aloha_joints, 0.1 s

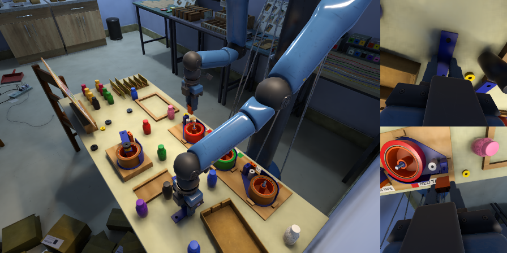R joints -7 -19 124 0 -105 7, 309 -186 102, 0 0 -100, 1 -100 0, 27. L joints -6 34 39 0 -73 6, 606 162 5, 0 0 -100, 0 -100 0, 27. Torso joints 780. Base. Camera 828 456 694, -47 -59 -66, -78 62 0
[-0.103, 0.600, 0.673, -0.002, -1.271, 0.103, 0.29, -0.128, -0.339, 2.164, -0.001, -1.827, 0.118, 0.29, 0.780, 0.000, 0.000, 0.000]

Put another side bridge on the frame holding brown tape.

[-0.103, 0.576, 0.754, -0.002, -1.326, 0.120, 0.01, -0.132, -0.342, 2.140, -0.001, -1.800, 0.131, 0.01, 0.779, 0.000, 0.000, 0.000]
